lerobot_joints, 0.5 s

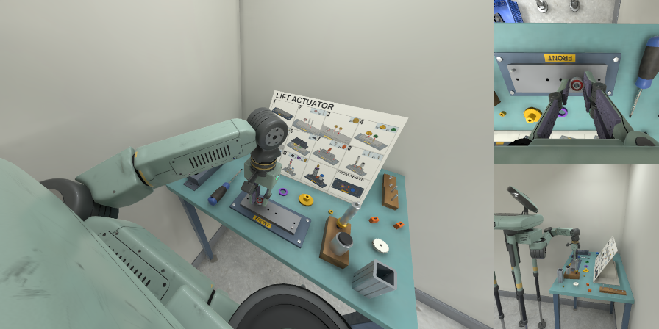R joints -101 102 70 132 68 96 145, 503 175 63, 0 0 -100, 0 100 0, 24. Torso joints 602. Base. Camera 226 45 487, 62 40 -68, 54 -84 0
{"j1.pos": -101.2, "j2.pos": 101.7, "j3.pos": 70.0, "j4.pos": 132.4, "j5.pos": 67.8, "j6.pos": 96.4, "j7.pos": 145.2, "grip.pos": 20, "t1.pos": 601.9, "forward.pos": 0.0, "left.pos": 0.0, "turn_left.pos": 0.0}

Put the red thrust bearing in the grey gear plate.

{"j1.pos": -101.2, "j2.pos": 100.9, "j3.pos": 71.6, "j4.pos": 132.9, "j5.pos": 69.5, "j6.pos": 95.7, "j7.pos": 145.3, "grip.pos": 0, "t1.pos": 602.0, "forward.pos": 0.0, "left.pos": 0.0, "turn_left.pos": 0.0}
